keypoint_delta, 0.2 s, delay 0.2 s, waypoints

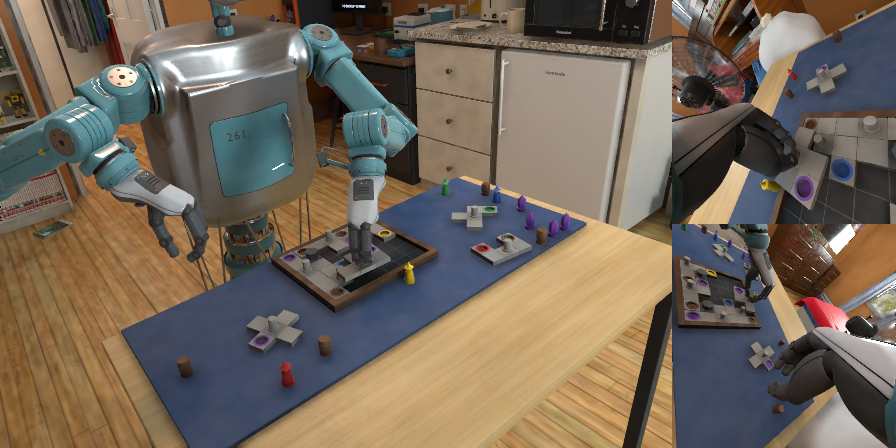R -279 394 689, 0 100 1, 96 0 -29, 21, tips 15 29 124, 24 64 125, 6 65 125. L -3 491 784, 0 100 1, 9 -1 100, 4, tips 15 -36 124, 24 -57 125, 6 -51 124. Base. Camera 1341, -5 48 88, 99 11 0

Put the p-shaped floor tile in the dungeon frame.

R500500501504500497496500499t500500500m500499500 L500506499499500494500500503t502493498i498507497m501500500 B500499500
